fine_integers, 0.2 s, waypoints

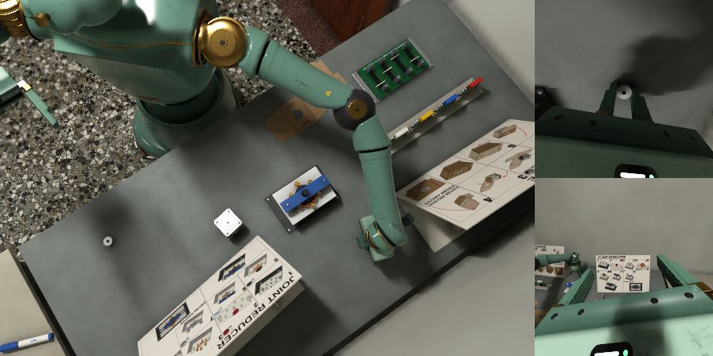R 440 -32 520, 60 78 -14, 79 -57 22, 110. L 437 669 14, 0 -1 -100, 89 45 0, 24. Base. Camera 588 420 1241, -22 -4 -98, -18 98 0
43977,-3180,51959,-17605,-11260,-16984,11000,43653,66868,1402,16383,26720,-88,2434,0,0,0

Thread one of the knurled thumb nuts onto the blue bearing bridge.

43967,-3205,51959,-17596,-11259,-16996,11000,43595,66863,1438,16385,26720,-71,1289,20,-2,1
